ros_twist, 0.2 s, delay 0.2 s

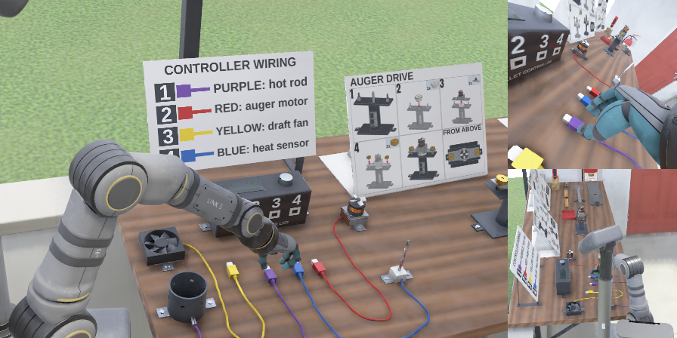R 464 247 49, -3 20 -98, 99 16 0, 28, tips 13 19 105, 18 59 105, 3 60 106. Base. Camera 166 -710 976, 19 80 -57, 98 -15 11

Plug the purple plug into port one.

twist: {linear: {x: 0.002, y: 0.006, z: -0.052}, angular: {x: 0.04, y: -0.02, z: 0.01}}
gripper: {position: 0.028}
thumb: {thumb_x: 0.000, thumb_y: 0.000, thumb_z: 0.000}
index: {index_x: 0.000, index_y: 0.000, index_z: 0.000}
middle: {middle_x: 0.000, middle_y: 0.000, middle_z: 0.000}
cmd_vel: {linear: {x: 0.000, y: 0.000}, angular: {z: 0.00}}
